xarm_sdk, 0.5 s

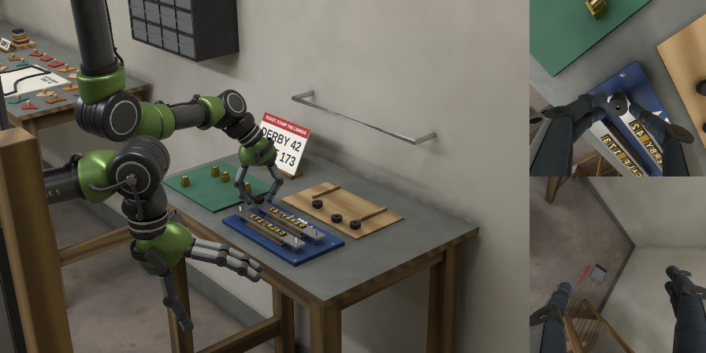R 361 -230 229, 67 -2 -74, 74 -2 67, 126, tips 0 -75 146, 12 74 147, -12 74 147. L 347 497 47, -2 -1 -100, 100 5 -2, 30, tips 0 24 146, 12 -23 146, -12 -23 146. Base. Camera 548 -1250 888, -10 91 -41, 100 9 -4
right.set_servo_cartesian([361.1, -230.4, 229.2, 137.8, 0.1, 88.2])
right.set_gripper_position(850)
right.move_thumb(0.0, -74.9, 145.6)
right.move_index(11.5, 73.7, 146.7)
right.move_middle(-11.5, 73.7, 146.7)
left.set_servo_cartesian([346.7, 497.1, 47.5, -178.9, 0.7, 93.2])
left.set_gripper_position(201)
left.move_thumb(0.0, 24.2, 145.6)
left.move_index(11.5, -22.5, 146.3)
left.move_middle(-11.5, -23.1, 146.2)
base.move(0.0, 0.0, 0.0)

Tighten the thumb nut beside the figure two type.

right.set_servo_cartesian([360.9, -230.3, 229.3, 137.8, 0.0, 88.2])
right.move_index(11.5, 73.6, 146.8)
right.move_middle(-11.5, 73.6, 146.8)
left.set_servo_cartesian([349.1, 497.7, 47.7, -180.1, 0.2, 128.1])
left.set_gripper_position(137)
left.move_thumb(0.0, 19.6, 145.3)
left.move_index(11.5, -17.6, 146.3)
left.move_middle(-11.5, -18.1, 146.2)
base.move(0.1, -0.2, 0.0)
